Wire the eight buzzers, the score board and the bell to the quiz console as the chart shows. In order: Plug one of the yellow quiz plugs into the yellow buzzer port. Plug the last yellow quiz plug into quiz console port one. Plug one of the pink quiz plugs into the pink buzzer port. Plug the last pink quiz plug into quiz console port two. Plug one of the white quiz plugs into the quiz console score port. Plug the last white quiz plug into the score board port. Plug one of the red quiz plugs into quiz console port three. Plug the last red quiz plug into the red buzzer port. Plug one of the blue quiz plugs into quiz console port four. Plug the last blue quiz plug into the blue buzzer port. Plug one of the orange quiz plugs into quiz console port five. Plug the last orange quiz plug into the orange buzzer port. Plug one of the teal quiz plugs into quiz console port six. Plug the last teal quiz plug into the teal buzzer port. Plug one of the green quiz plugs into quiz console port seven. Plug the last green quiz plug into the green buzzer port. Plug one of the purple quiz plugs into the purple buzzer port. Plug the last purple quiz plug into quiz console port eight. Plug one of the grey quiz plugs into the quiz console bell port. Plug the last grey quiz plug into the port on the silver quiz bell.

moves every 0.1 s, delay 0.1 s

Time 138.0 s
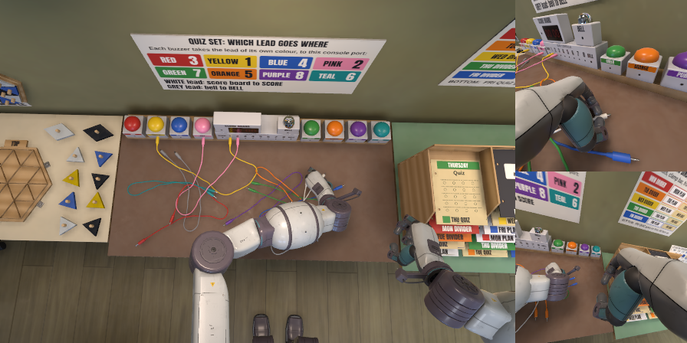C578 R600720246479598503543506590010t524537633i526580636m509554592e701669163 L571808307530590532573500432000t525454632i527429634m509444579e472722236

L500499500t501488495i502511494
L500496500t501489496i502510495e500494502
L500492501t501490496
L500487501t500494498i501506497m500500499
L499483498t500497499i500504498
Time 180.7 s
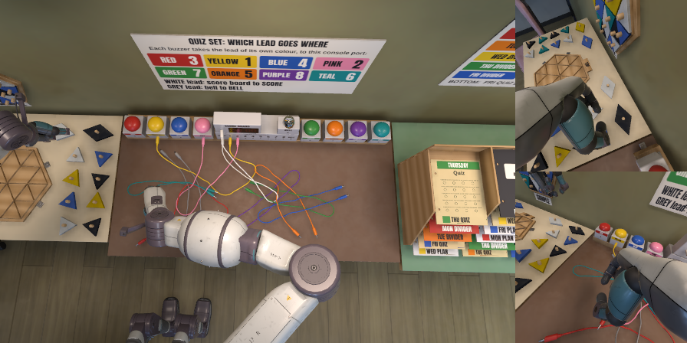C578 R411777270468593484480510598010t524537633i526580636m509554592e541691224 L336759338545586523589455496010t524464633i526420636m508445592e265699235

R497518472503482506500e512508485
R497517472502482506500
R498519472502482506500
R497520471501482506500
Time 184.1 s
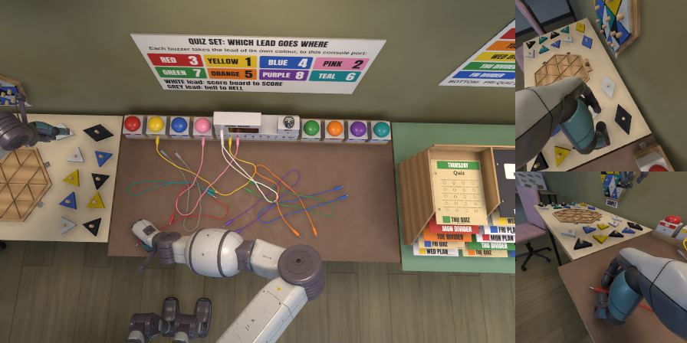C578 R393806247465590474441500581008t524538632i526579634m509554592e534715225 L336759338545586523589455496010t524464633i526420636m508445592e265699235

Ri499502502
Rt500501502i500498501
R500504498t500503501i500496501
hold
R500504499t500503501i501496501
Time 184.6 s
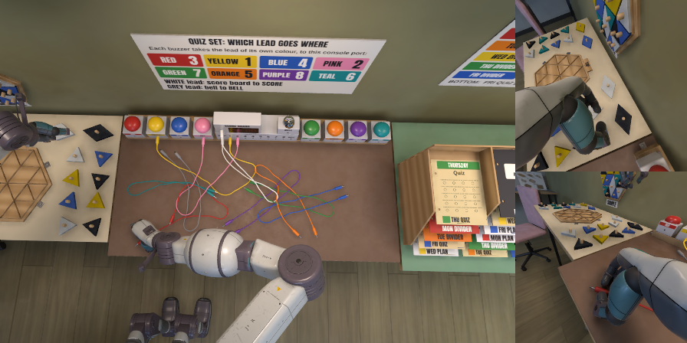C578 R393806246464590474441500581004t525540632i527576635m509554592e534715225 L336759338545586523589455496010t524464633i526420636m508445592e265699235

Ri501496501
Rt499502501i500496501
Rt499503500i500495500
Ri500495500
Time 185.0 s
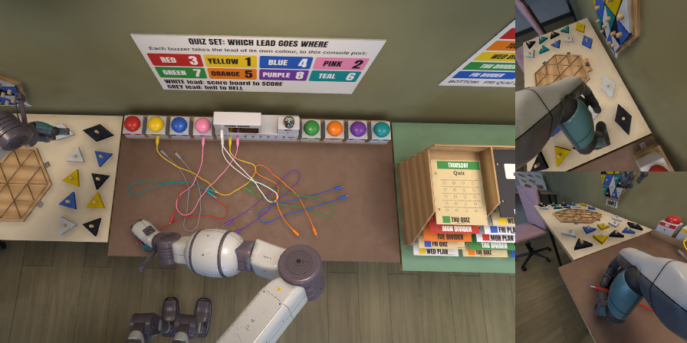C578 R393806246464590474441500581000t525542633i527571635m509554592e534715225 L336759338545586523589455496010t524464633i526420636m508445592e265699235

Rt500500501i500499500
Rt500502499i501498498m500500499
Rt500505498i501495497m500500496
Rt501508497i502491496
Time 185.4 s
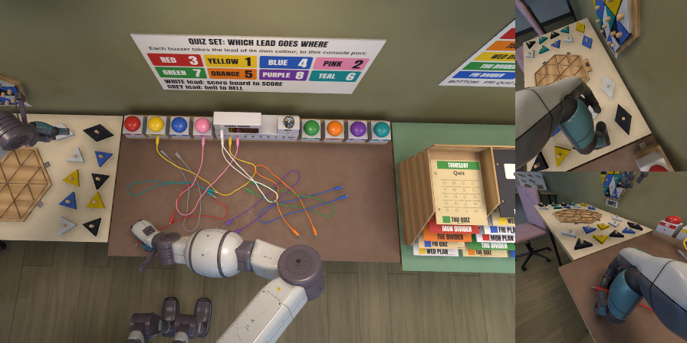C578 R393806246464590474441500581000t525543632i528570634m509554591e534715225 L336759338545586523589455496010t524464633i526420636m508445592e265699235

Rt501512495i502488494m500500496
Rt501513495m500500496
Rt501514494i502488493m500500496
Rm500500496
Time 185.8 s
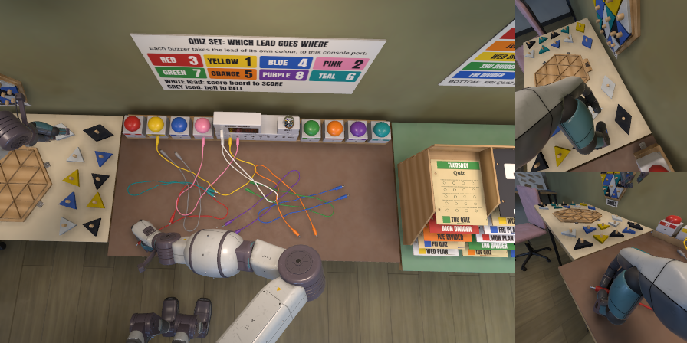C578 R393806246465590474441500581000t525543632i527568634m509554586e534715225 L336759338545586523589455496010t524464633i526420636m508445592e265699235

Rm500500496
Rm500500496
hold
Rm500501497
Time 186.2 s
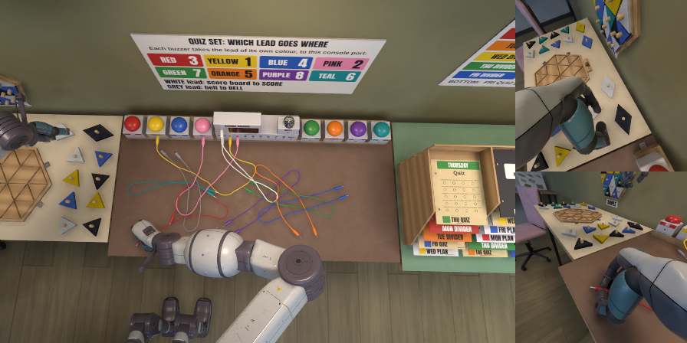C578 R393806246465590474441500581000t525544632i528568634m509555580e534715225 L336759338545586523589455496010t524464633i526420636m508445592e265699235

hold
R500501500t501512495i502489494
R500498500t501511496i502490495
R500494501t501510496i502491495
R500491501t501508497i502492496e501492501
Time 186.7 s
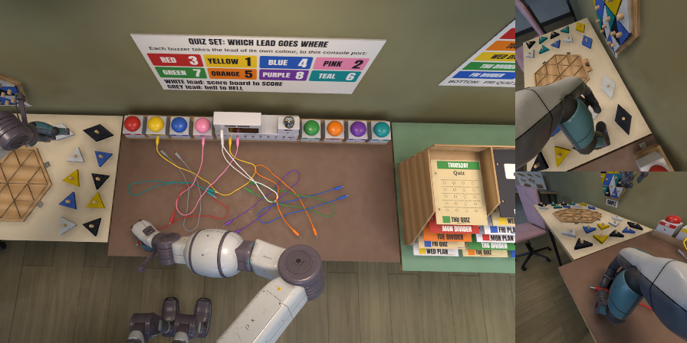C578 R393805246465590474442501581000t525544632i528569635m509556579e534715225 L336759338545586523589455496010t524464633i526420636m508445592e265699235

R501486501t500504498i500496498e502488501
R502480501t500503499i500497499e504484501
R506476503e507479501
R510473507t501503499e509473500
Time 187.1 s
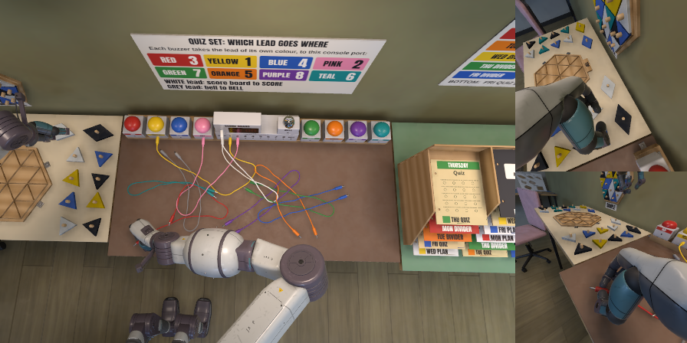C578 R394798247464590474442500581000t524543633i527569635m509556579e536709225 L336759338545586523589455496010t524464633i526420636m508445592e265699235

R511473509t501504499e509471499
R510478508500500500500e507475498
R507486504t501503499e504484499
Re502492500
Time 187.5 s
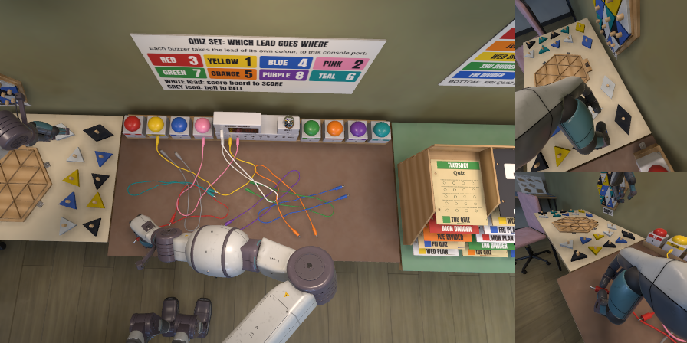C578 R398789250464590474442500581000t525544633i527569636m509556579e539700224 L336759338545586523589455496010t524464633i526420636m508445592e265699235

R501499501
Rt500504498i500495498
hold
hold
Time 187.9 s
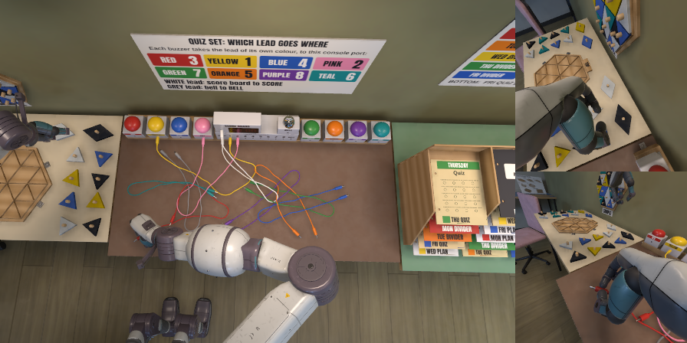C578 R398789250464590474442500581000t525544633i527569636m509556579e539699225 L336759338545586523589455496010t524464633i526420636m508445592e265699235

hold
R509499503500504500500 L511503497500503500500
R519498506500508500500 L523506494501506500500
R529497509500512500500 L539509490501510501500
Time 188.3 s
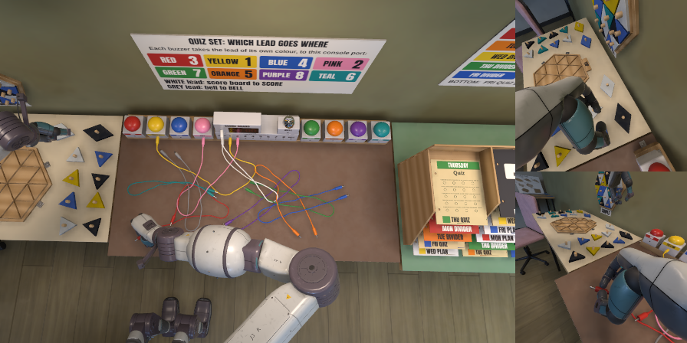C578 R402788251463590476446501584000t524543633i527569636m509556579e542700221 L340760337546586521589454493010t524464633i526420636m508445592e266700236

R533495510500514500500 L548509488502512501500e514505511
R535495510500515500500 L554511487502514501500e517505513
R534495511501515500500i501496498 L554513487502514500500e519507514
R534496511500515500500t501505498 L554513487501514500500e521509514
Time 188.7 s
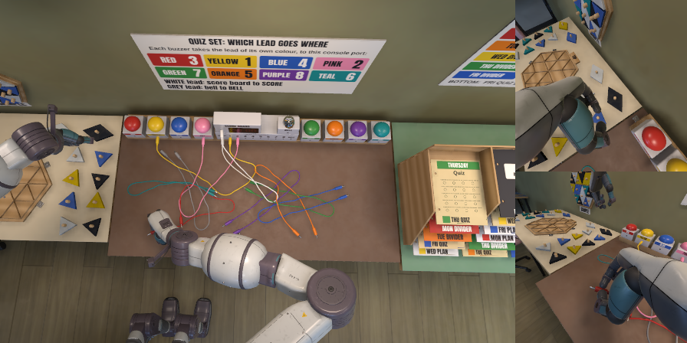C578 R417786257459590485466500594000t525544633i527569636m509556579e552701208 L363765331549586514586456473010t524464633i526420636m508445592e272702241

R534496512500515500500 L554513486501514500500e522509514
R534495512500514500500 L555512487502515500500e524509514
R534497511500514500500i501495497 L556514486502514499500e525510514
R534496511501515500500 L555513487502514499500e526509514
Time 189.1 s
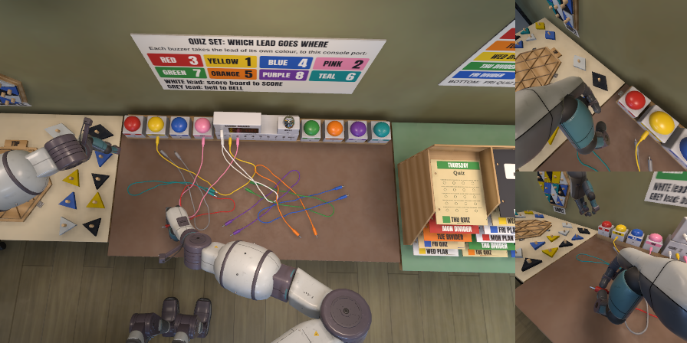C578 R430784262456589493486500599000t525544633i528569636m509556579e558700197 L386770325551586506579457456010t524464633i526420636m508445592e282706247

R533496511501515499500 L555512486502514499500e527509514
R534495511500515499500 L553512487502514500500e528509514
R533495512500515499500t501506498 L550511488502513499500e528509512
R533495511500515500500t500504499i500496498 L540509490501511499500e523507509
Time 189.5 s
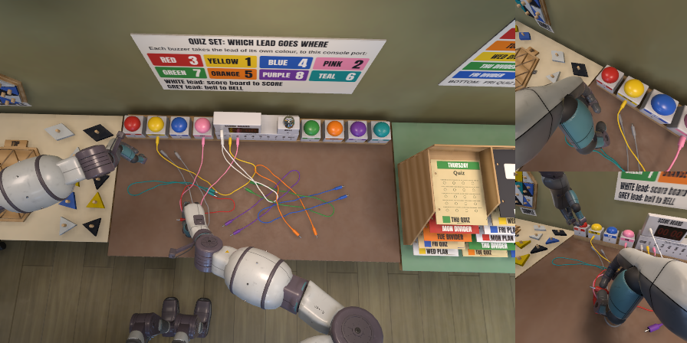C578 R444782267456590503507500600000t525544633i528569636m509556579e562699187 L407775320551586498568458441010t524464633i526420636m508445592e294710253

R533496511500514500500t500505498 L528506493501507499500e516505506
R532496511500514499500 L514504496
R530496511501515499500t501504498 L504502499500501500500
R527497512501515499500t501505498i501495497 L499500500
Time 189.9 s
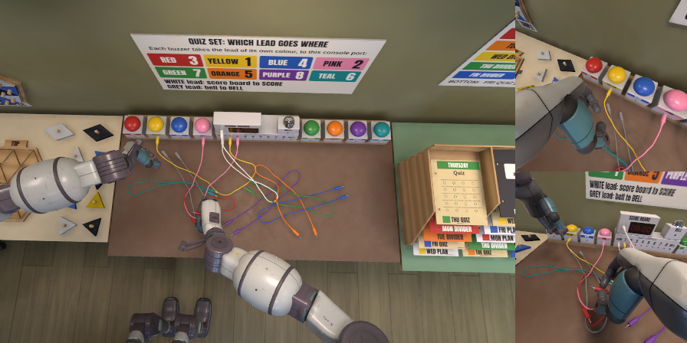C578 R455781272457590511525500597000t525544633i527569636m509556579e565698181 L412776318551586497566458437010t524464633i526420636m508445592e298711254

R526498512500515499500i501494497
R524499513500515499500t500507497e500498501 L500500500
R523499513500515500500t500506498e499499502
R521499513500515500500t500507497e499499504
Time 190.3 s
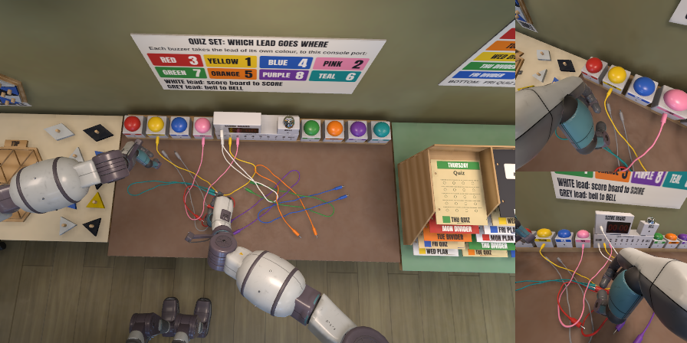C578 R467780278460590520547501588000t525544633i527569636m509556579e565697180 L412776318551586496566458437010t524464633i526420636m508445592e298711254

R521499512500515499500t501505498
R520499512500514499500i501495497
R520499512500514499500i501494497
R521499513500515499500i501495497
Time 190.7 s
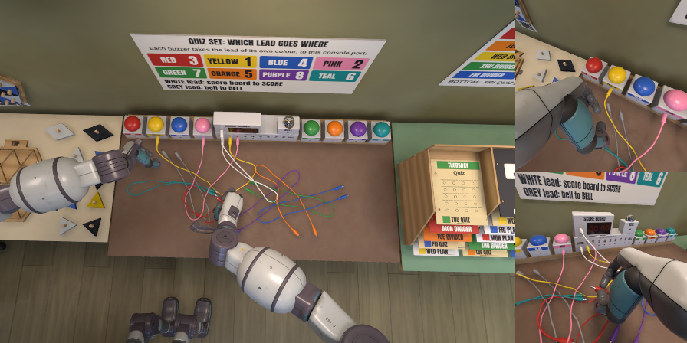C578 R474780283465590527561501579000t525544633i527569636m509556579e565697181 L412776318551586496566458437010t524464633i526420636m508445592e298711254

R521499513500515499500
R520500513500515499500i501494497
R520500513501515499500t500506497i501493496
R520500513500515499500i501494497
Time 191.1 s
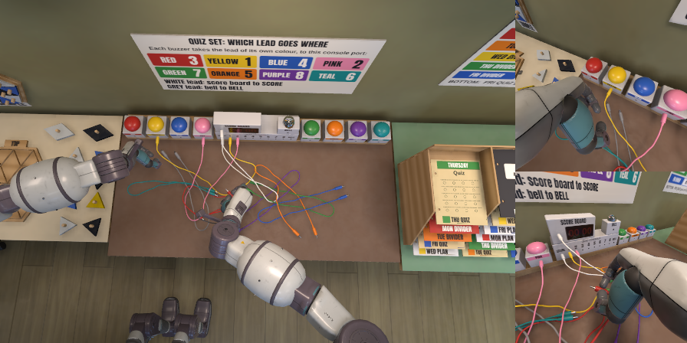C578 R484779289472590534578500562000t525544633i527569636m509556579e564699184 L412776318551586496566458437010t524464633i526420636m508445592e298711254

R521500513500515500500e495501512
R520499514500515500500t501507497i502493496e495499513
R519500516499515501500t501508496i502492495
R515502519497514505500t501507497i501493496
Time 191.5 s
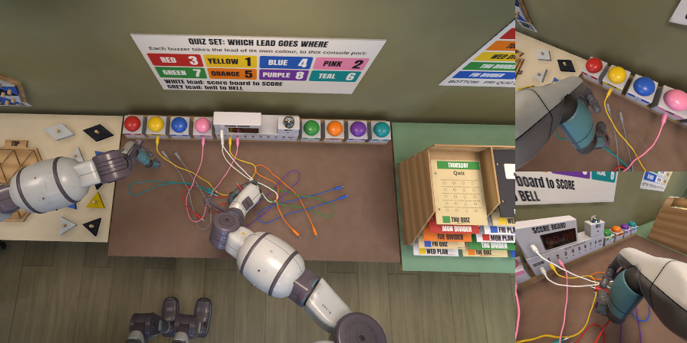C578 R492779295478590538589503545000t525544633i528569636m509556579e562699188 L412776318551586496566458437010t524464633i526420636m508445592e298710254

R512505522496513508500t501506497
R507507524495511511500t501507497
R504508525495510514500t501508496i502492495
R502509525495510516500t501509496i502491495e494501513
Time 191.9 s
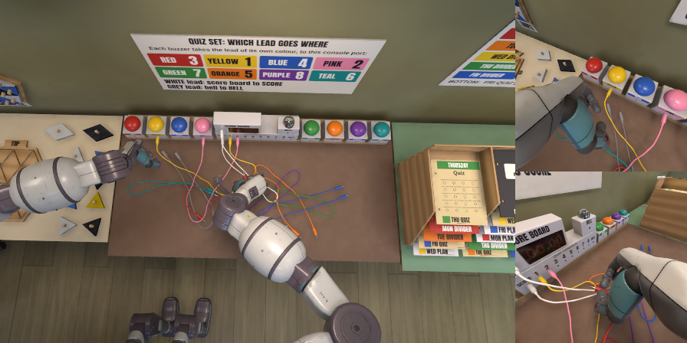C578 R495782305468588536593521529000t525544633i528569636m509556579e559701194 L412776319551586496566458437010t524464633i526420636m508445592e298711254

R501508525495509517500e495501512
R500508523496509517500e495502510
R500508520496509518500
R499507518497508518500
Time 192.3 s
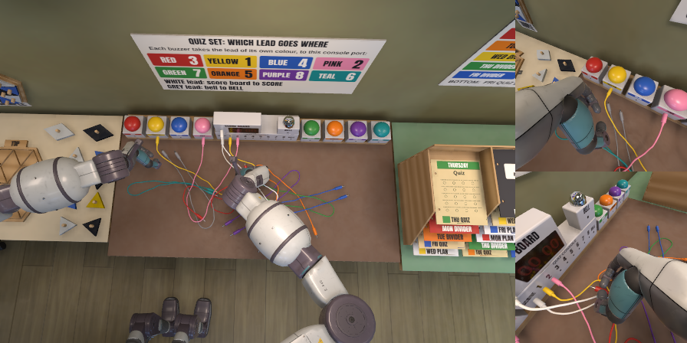C578 R493785314452580536588546516000t525544633i528569636m509556579e557702198 L412776319551586496566458437010t524464633i526420636m508445592e298711254

R500507516498508518500
R500507514498509517500
R500505512499509517500
R499506512499508517500
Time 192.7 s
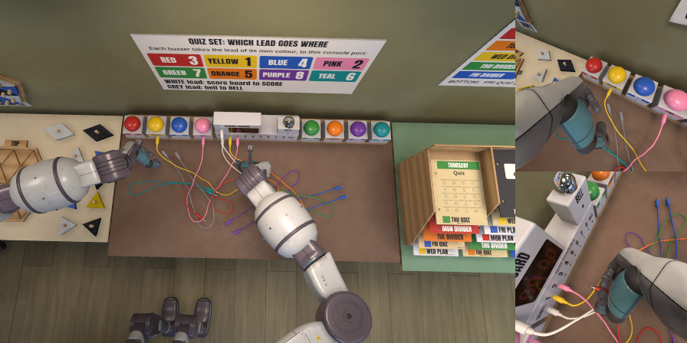C578 R493787320440569539577564506000t525544633i528569636m509556579e556704199 L412776318551586496566458437010t524464633i526420636m508445592e298711254

R499508514500507516500e498506502
R500509521500506514500e494507509
R501512526501505510500e490510514
R501511527501503506500e489511516
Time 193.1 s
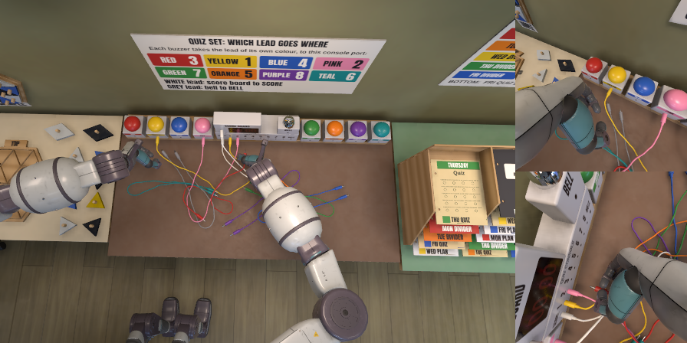C578 R492791329431556545562578499000t525544633i528569636m509556579e554708202 L412776318551586496566458437010t524464633i526420636m508445592e298711254

R500510522500502503500e489509515
R501506513500501501500e493505509
hold
Rt501506497i501494497
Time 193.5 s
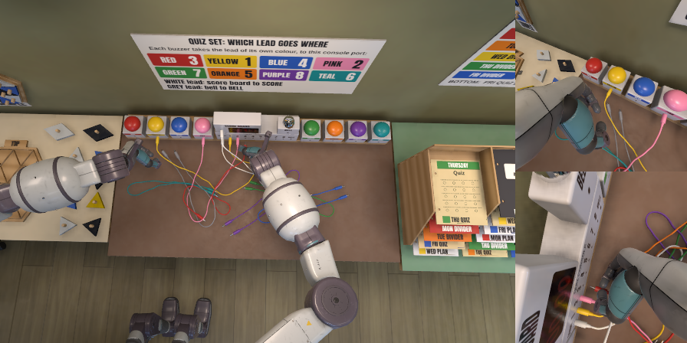C578 R492793334430555546561579498000t525544633i528569636m509556579e551710206 L412776319551586496566458437010t524464633i526420636m508445592e298710254

Rt500504498i500496498
hold
hold
hold
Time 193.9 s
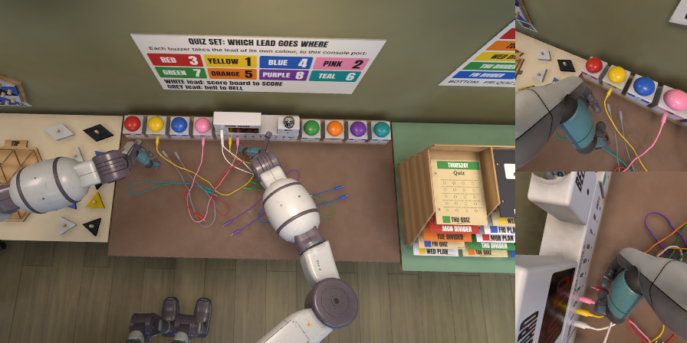C578 R492793334430555546561579498000t525544633i527569636m509556579e551710206 L412776318551586496566458437010t524464633i526420636m508445592e298711254

L499500501
hold
hold
hold
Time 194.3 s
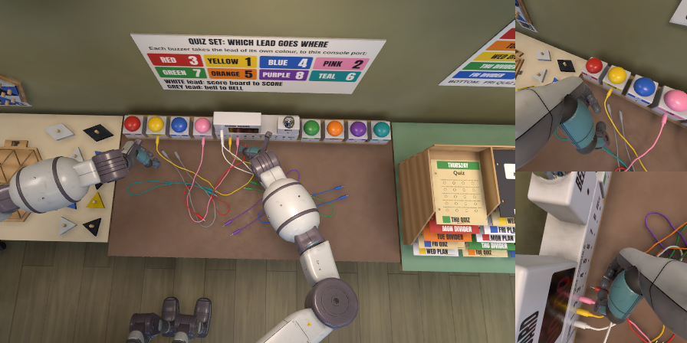C578 R492793334430555546561579498000t525544633i527569636m509556579e551710206 L412776319551586496566458437010t524464633i526420636m508445592e298711254

hold
hold
hold
hold
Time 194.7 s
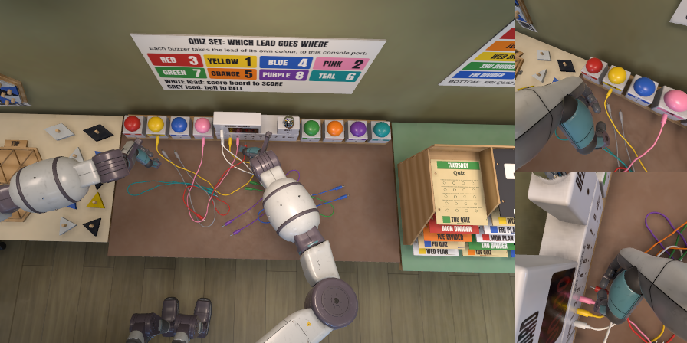C578 R492793334430555546561579498000t525544633i527569636m509556579e551710206 L412776319551586496566458437010t524464633i526420636m508445592e298711254

hold
hold
hold
hold
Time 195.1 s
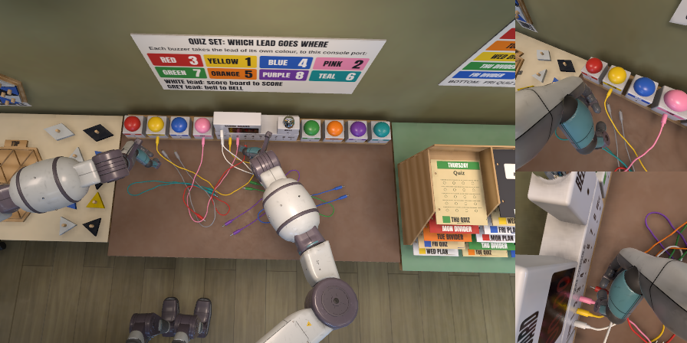C578 R492793334430555546561579498000t525544633i527569636m509556579e551710206 L412776319551586496566458437010t524464633i526420636m508445592e298711254

hold
hold
R500500501499499500500
R500499502497497501500
